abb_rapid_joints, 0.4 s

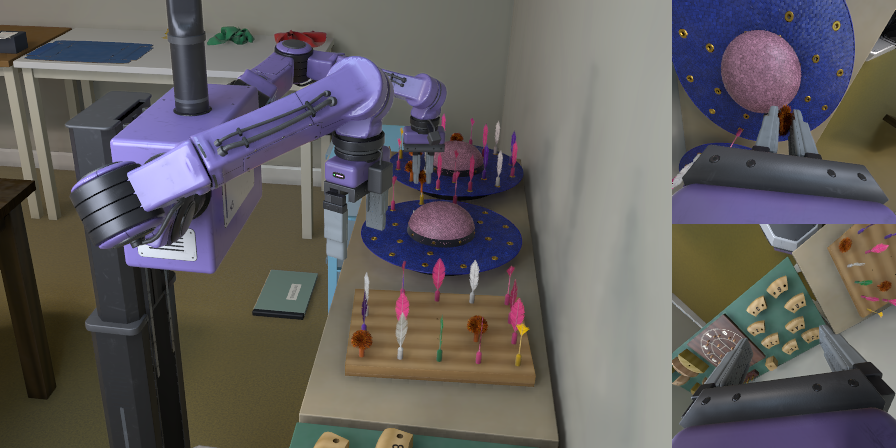R joints 163 65 46 108 73 134 -171, 402 -331 439, 0 0 -100, 39 92 0, 94. L joints 151 84 24 104 -56 -99 146, 443 463 188, 1 -1 -100, -99 -14 -1, 19. Torso joints 756. Base. Camera 546 -1324 965, -15 88 -45, 98 17 0
T_ROB_R: MoveAbsJ [162.9,64.9,46.0,107.9,72.6,134.2,-170.7], vmax, fine, tool0;
T_ROB_R: g_MoveTo 94.0;
T_ROB_L: MoveAbsJ [150.7,83.8,23.6,104.4,-55.7,-99.0,145.6], vmax, fine, tool0;
T_ROB_L: g_MoveTo 18.5;
Set_torso [755.7];
Set_base [0.0,0.0,0.0];

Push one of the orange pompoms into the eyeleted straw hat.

T_ROB_R: MoveAbsJ [162.9,64.9,45.9,107.9,72.5,134.2,-170.7], vmax, fine, tool0;
T_ROB_L: MoveAbsJ [151.4,91.8,21.1,95.5,-62.0,-99.1,142.6], vmax, fine, tool0;
T_ROB_L: g_MoveTo 10.4;
